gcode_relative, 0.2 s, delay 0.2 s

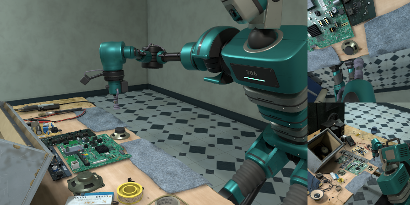R 401 -320 785, -3 4 -100, -8 -100 -4, 40. Camera 730 459 1040, -50 -82 -27, -85 52 -1

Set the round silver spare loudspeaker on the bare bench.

G91 G1 X1.9 Y10.1 Z-2.2 A-0.6 B-0.4 C1.2 S40.0
